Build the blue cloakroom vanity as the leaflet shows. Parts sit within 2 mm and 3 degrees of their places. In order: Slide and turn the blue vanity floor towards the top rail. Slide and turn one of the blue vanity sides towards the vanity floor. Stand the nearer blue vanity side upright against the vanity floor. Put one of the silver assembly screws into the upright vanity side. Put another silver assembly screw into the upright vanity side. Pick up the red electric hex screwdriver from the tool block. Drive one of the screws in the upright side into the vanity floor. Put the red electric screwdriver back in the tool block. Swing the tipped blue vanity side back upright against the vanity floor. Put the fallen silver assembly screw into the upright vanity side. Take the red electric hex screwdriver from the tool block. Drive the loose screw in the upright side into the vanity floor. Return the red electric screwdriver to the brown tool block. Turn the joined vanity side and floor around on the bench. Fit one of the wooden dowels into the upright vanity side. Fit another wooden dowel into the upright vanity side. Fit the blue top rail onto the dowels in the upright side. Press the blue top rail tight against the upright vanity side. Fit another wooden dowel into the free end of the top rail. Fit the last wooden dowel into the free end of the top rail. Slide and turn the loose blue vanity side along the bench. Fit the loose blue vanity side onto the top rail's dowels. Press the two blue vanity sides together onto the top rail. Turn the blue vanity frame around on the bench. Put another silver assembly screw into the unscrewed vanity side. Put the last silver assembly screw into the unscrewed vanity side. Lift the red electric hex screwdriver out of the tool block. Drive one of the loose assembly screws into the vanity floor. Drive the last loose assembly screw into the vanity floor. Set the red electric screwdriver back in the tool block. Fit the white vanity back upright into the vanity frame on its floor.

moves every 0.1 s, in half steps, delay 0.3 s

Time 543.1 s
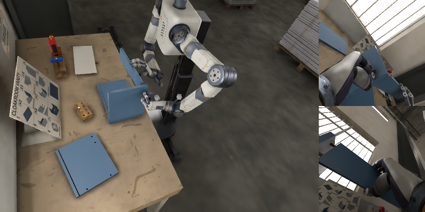C550 R494697480409500458501400500074t513505624i520595627m503594625r487594622l472593608e515722582 L513697436433494574574499567000t521456580i517452625m506456575r490460566l477461560e592628409

R501498502 L499500506
R499498503 L499500503i499500500
R499498506
R497498507 L500500500
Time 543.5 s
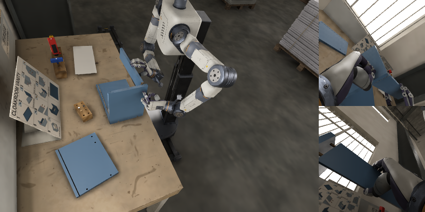C550 R494697481410500457501400499075t514505624i521595627m503594625r487594622l472593608e515722582 L513697436433494574574499567000t521456580i517452625m506456575r490460566l477461560e592628409

R495500508 L502500499
R497500507
hold
Li500501500
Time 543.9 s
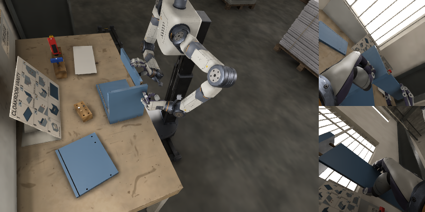C550 R493697482410500457501400499075t517505625i521596627m504594625r487594622l472593608e514722584 L513697436434494574575499567000t521456580i517452625m506456575r490460566l477461560e592628409

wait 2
R501498497504502502500t499534495i499489501r501494500 Li500499500
R501498497506504501500
R502498499504504502500
R500498500
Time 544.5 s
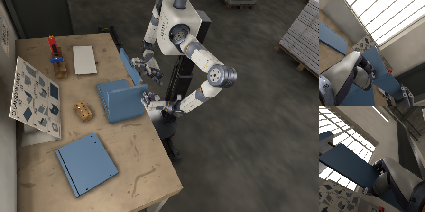C550 R493697482410500457501400499075t517505625i521596627m504594625r487594622l472593608e514722584 L513697436434494574575499567000t521456580i517453624m506456575r490460566l477461560e592628409

hold
hold
R500500500502502499500t498534495
R502500499502504499500
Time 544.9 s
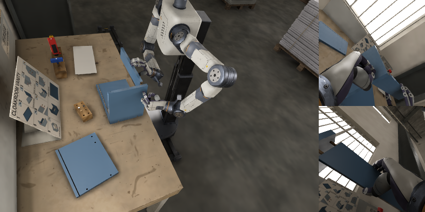C550 R493697482409500459502400496074t517505625i521595627m504594625r488593622l472593608e515722584 L513697436434494574575499567000t521456580i517452624m506456575r490460566l477461560e592628409

R502500499
hold
hold
L500500500
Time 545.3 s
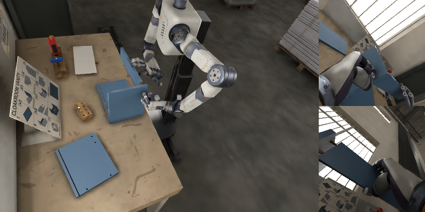C550 R493697482408500460501400496074t516505625i521595627m504594625r488593622l472593608e516722583 L513697436434494574575499567000t521456580i517452624m506456575r490460566l477461560e592628409

hold
hold
R502500499499500498500t497534495r501493501
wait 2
R500498500r501494500
hold
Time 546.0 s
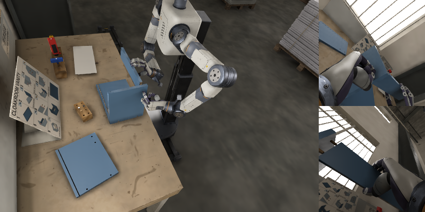C550 R493697482408501461501400496074t516505624i521595627m504594625r488594622l472593608e516722583 L513697436434494574575499567000t521456580i517452624m506456575r490460566l477461560e592628409

hold
R500498500
hold
R499496498
hold
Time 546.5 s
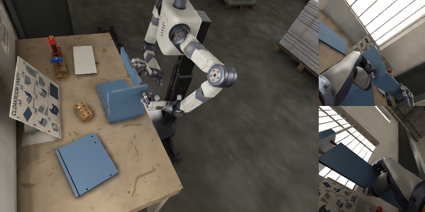C550 R493697481408501461501400496074t515505624i521595627m504594625r488594622l472593608e516722583 L513697436434494574575499567000t521456580i517452624m506456575r490460566l477461560e592628409

R499496498
hold
hold
R500498500
R500496500
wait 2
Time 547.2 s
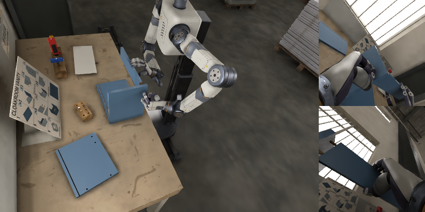C550 R493697481408501461501400496074t515505624i521595627m504594625r488594622l472593608e516722582 L513697436434494574575499567000t521456580i517452624m506456575r490460566l477461560e592628409

R500498500
hold
Rt500534495i499491501r500494500
hold
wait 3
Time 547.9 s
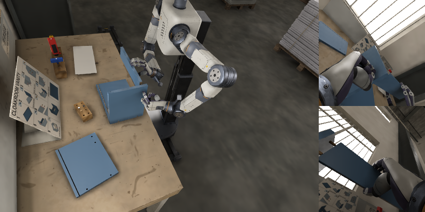C550 R493696481408501461501400496074t515505624i520595627m504594625r488594622l472593608e516722582 L513697436434494574575499567000t521456580i517452624m506456575r490460566l477461560e592628409

R503500501
hold
hold
hold
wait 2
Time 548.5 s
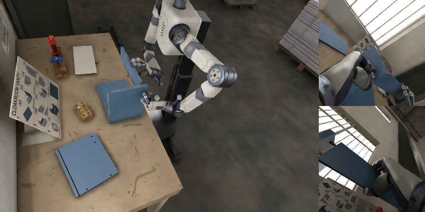C550 R493696481408501461501400496074t515505624i520595627m504594625r487594622l472593608e516722582 L513697436434494574575499567000t521456580i517452624m506456575r490460566l477461560e592628409

R500500500
hold
R502502499
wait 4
R500500500
hold
R501500497
hold
hold
R502500499
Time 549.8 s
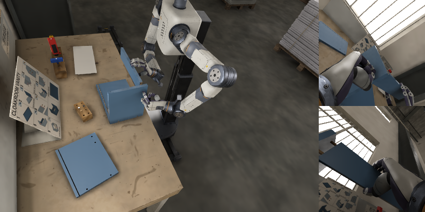C550 R493697481408501461501400496074t515505624i520595627m504594625r487594622l472593608e516722582 L513697436434494574575499567000t521456580i517452624m506456575r490460566l477461560e592628409

R501500497
Rt498534496i500491502r501493501
R501500497
hold
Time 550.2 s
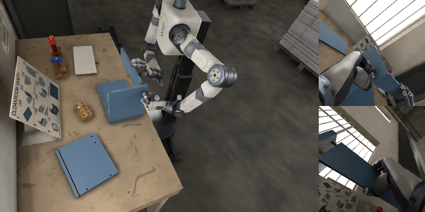C550 R493697480408501461501400496074t516505624i520595627m504594625r487594622l472593608e516722581 L513697436434494574575499567000t521456580i517452624m506456575r490460566l477461560e592628409

R502500499t498534495r501495500
R502500499
hold
hold
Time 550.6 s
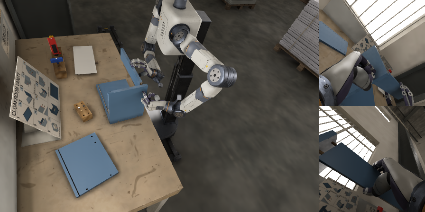C550 R494697480408501461500400497075t515505625i520596627m503594625r487594622l472593608e516722581 L513697436434494574575499567000t521456580i517452624m506456575r490460566l477461560e592628409

R501500497t500550488i499480502m502481499r501492500
Rt502557483i499475502m502479498r501490500 L500500500
R501498494t502558481i499473500m502476497l500499501 L498500501
R503500493t503559480i500473500
R505500492 L497500502i499497501
R505500492r501490500
R504498491 L495500503
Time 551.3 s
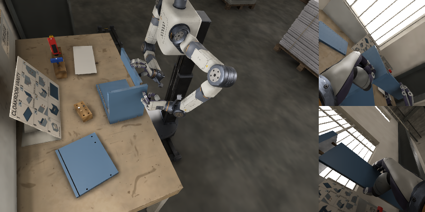C550 R494697480408501461500400497073t515506625i520595627m504594625r487594622l472591609e517722580 L513697436433494574575499567000t521456580i517452624m506456575r490460566l477461560e592628409

R504498488 L496500505
R506500487 L494500506i500498501
R506500487 L495500508
R506498487501498502500 L494500509i500499500
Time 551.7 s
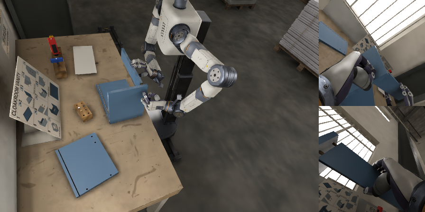C550 R494697479408501461500400497073t515506625i520595627m504594625r487594622l472590609e517722579 L513697436433494574574499567000t521456580i517452624m506456575r490460566l477461560e592628409

R506498487 L493500511i500502499
R507500489
R507500489 L492500514i500499500
L494500516
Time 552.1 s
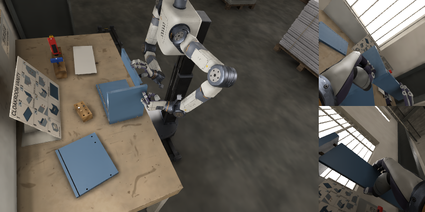C550 R494697478408501462500400498073t514506625i519594627m503594625r487594622l472590609e518722578 L513697436433494574574499567000t521456580i517451625m506456575r490460566l477461560e592628409

hold
Li500503499
Li500504499
L491500515i501505498
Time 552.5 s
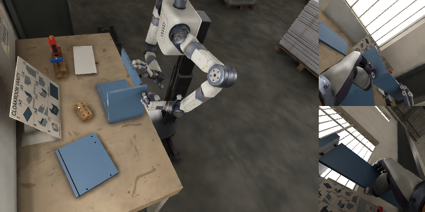C550 R495697477408501462500400498073t513506625i519595627m503594625r487594622l472590609e518722578 L513697436433494574574499567000t521456580i517450625m506456575r490460566l477461560e592628409

Li500502499
Li500503499
hold
L494500516i501508497
R506500494t502532495i501487501m501487499r501494501l500501500 L494500513i501507497
Rt499500500i500499500m500499500r500499500l500501500 Li501508497
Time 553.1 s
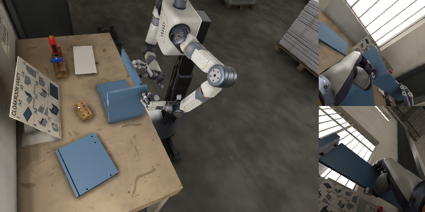C550 R495697477408501462500400498073t513506625i519595627m503594625r487594622l472591609e518722578 L512697436433494574574499568000t521456580i517452624m506456575r490460566l477461560e592628409

Rt500498500i500502500m500502500r500502500l500502499 L496500512i501508497
Rt501497500i500504500m501504500r500504500l500503499 L499498510i502509496
Rt503489498i501506499m501510500r500510500l500509496 L500498504
Rt504476495i502506498m501511500r501509500l499514494 Li501504498
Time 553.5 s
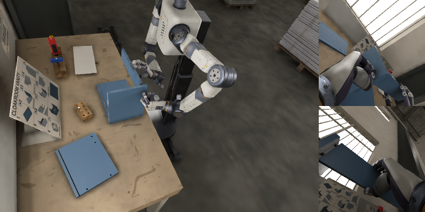C550 R495697477408501461500400497077t511504624i519596626m502595625r486595622l472591609e518722578 L512697436433494574574499567000t521456580i518454624m506456575r490460566l477461560e592628409

Rt502484498i502505499m501507500r501507500 L502500499
Rt501495500 Li500502499
Ri501504499l500502499 Li499498501
Rt500504502 Li499496502
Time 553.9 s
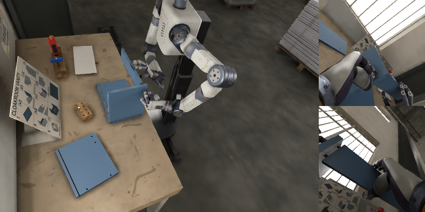C550 R495697477408501461501400497096t515486622i520601626m503606625r487605622l472601604e518722578 L512696437433494574575499567000t521456580i519462620m506456575r490460566l477461560e592628409

Li499495502
Li499496502
Li499495502
hold
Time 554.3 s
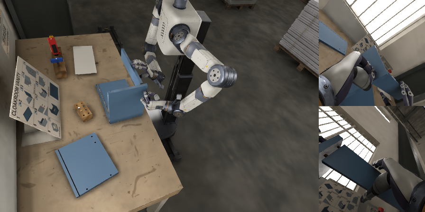C550 R495697477408501461501400497096t515487623i521605624m504607625r487607622l472605602e518722578 L512696437434494574575499567000t521456580i518458622m506456575r490460566l477461560e592628409

Li500498501
hold
hold
hold
hold
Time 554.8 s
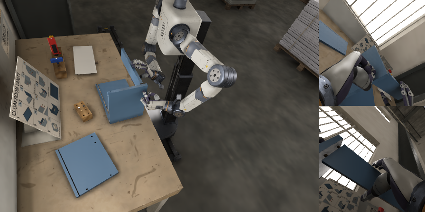C550 R495697477408501461501400497096t515488623i521605625m504607625r487607622l472605602e518722578 L512696437434494574575499567000t521456580i518453624m506456575r490460566l477461560e592628409

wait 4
R515498516
R528498537
R529500557 L500500500
R513500570
R497502580
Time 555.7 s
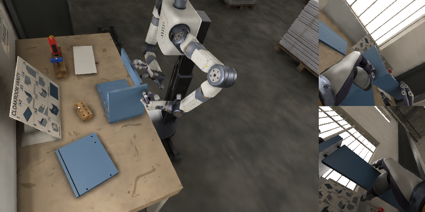C550 R497697478408501461501400496096t515488623i521605625m504607625r487607622l472605602e519723580 L512697436434494574575499567000t521456580i518452625m506456575r490460566l477461560e592628409

R485500588
R480500591
R480500588
R487500558
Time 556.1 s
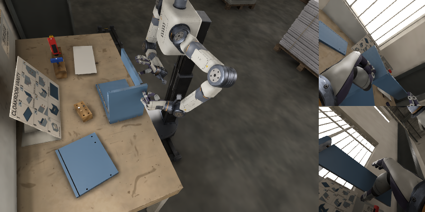C550 R499697493408501460501400496096t515488623i521605625m504607625r487607622l472605602e517724595 L512696436434494574575499567000t521456580i518452625m506456575r490460566l477461560e592628409

hold
R500500500
hold
hold
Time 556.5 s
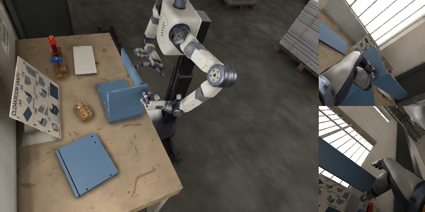C550 R496697508408501460501400497096t515488623i521605625m504607625r487607622l472605602e514723607 L512696437434494574575499567000t521456580i518452625m506456575r490460566l477461560e592628409

hold
hold
hold
hold
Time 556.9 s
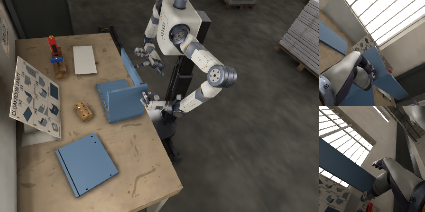C550 R496697507408501461501400497096t515488623i521605625m504607625r487607622l472605602e514723607 L512697436434494574575499567000t521456580i518452625m506456575r490460566l477461560e592628409

hold
Ri499501499m500495500r500499500
Ri497501499m500474496r500481501l501494503
Ri496502499m501449478r501448487l503467507
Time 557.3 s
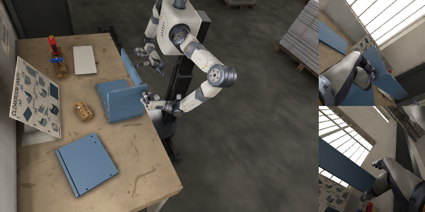C550 R496697507408501461501400497096t515488623i521605625m504607625r487607622l472605602e515723607 L512697436434494574575499567000t521456580i518452625m506456575r490460566l477461560e592628409

Ri496503498m502447455r502440462l507441489
Rm502468460r503459447l506444460
Ri498502499r501486460l502470455
Rm500498493l501495470
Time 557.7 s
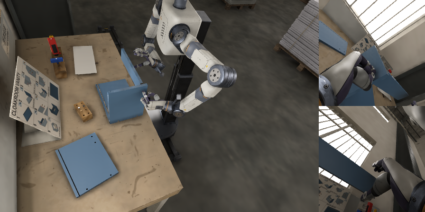C550 R496697507408501461501400497081t515488623i518603625m505564612r488566616l474581609e515723607 L512696436434494574575499567000t521456580i518452625m506456575r490460566l477461560e592628409

Rm500499494r500500495l501501492
Rr500500498l500501496
Rl501500498 L501500497
L508500483
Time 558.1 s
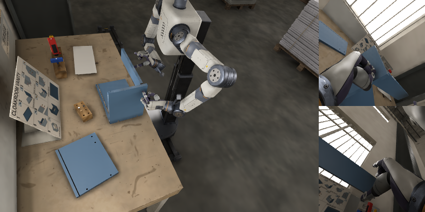C550 R496697507408501461501400497071t515488623i515603625m506544578r490540567l478538562e515723607 L512696436434494574575499567000t521456580i518452625m506456575r490460566l477461560e592628409

Rl501501499 L516500469
L514500474
hold
hold
